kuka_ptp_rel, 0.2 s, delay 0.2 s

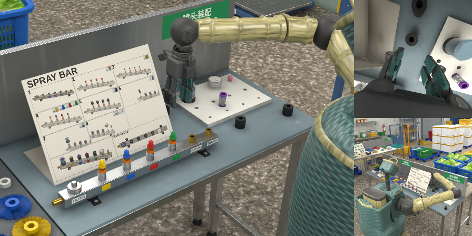R joints 97 41 89 101 -83 -90 68, 753 -129 83, 1 5 -100, -14 -99 -5, 52. Torso joints 505. Base. Camera -344 1092 1050, 56 -63 -54, -72 -69 4

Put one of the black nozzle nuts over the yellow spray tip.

PTP_REL {A1 -0.10, A2 -0.81, A3 -0.28, A4 -1.56, A5 -0.08, A6 0.24, A7 -0.78}
